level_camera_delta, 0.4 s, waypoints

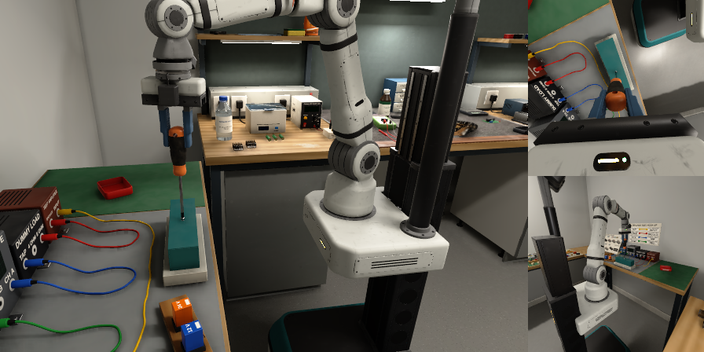R -168 217 681, -1 100 0, 100 1 -7, 31. Base. Camera 481, 1 39 92, 100 -2 0

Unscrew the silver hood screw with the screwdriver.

R497505499501385500490
